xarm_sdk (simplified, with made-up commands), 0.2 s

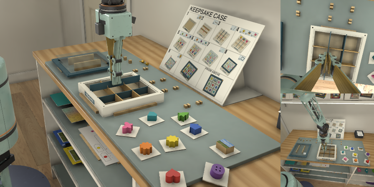R 149 -555 72, 0 0 -100, -63 -77 0, 2. Base. Camera -879 -1059 546, 84 33 -43, 37 -93 0
arm.set_servo_cartesian([148.9, -554.8, 72.1, -179.8, -0.2, -39.3])
arm.set_gripper_position(9)
base.move(0.0, 0.0, 0.0)

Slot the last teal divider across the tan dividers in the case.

arm.set_servo_cartesian([148.7, -554.5, 59.0, -179.8, -0.2, -39.2])
arm.set_gripper_position(0)
base.move(0.0, 0.1, 0.0)
